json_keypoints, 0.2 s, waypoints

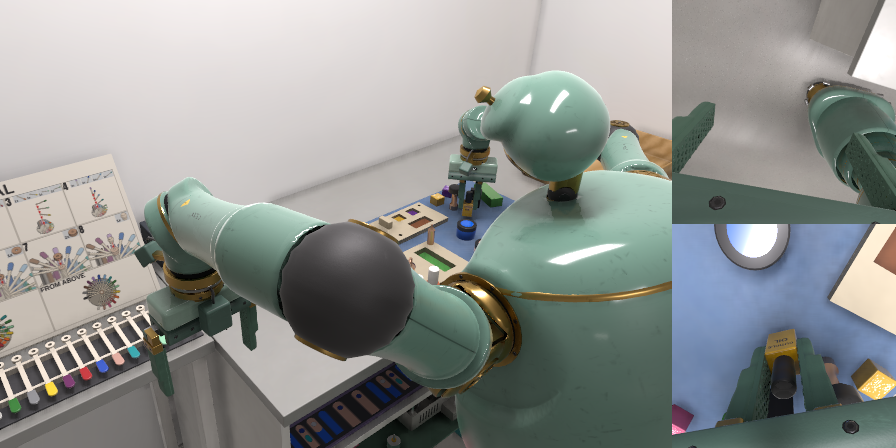R 546 -404 47, 0 -1 -100, 80 61 -1, 23. L 328 437 217, 0 0 -100, 0 -100 0, 110. Base. Camera -184 672 745, 64 -56 -52, -66 -75 0
{"right": {"points": [546.0, -403.3, 166.9, 528.5, -417.1, 47.0, 562.6, -391.1, 46.7]}, "left": {"points": [328.7, 437.1, 336.7, 328.3, 372.2, 216.7, 328.3, 502.2, 216.7]}, "base": [0.0, 0.0, 0.000]}

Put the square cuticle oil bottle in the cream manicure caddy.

{"right": {"points": [537.1, -390.5, 194.2, 529.4, -396.6, 74.2, 545.7, -385.0, 74.2]}, "left": {"points": [328.5, 437.6, 336.7, 328.2, 372.5, 216.7, 328.1, 502.5, 216.7]}, "base": [0.2, 0.0, 0.000]}
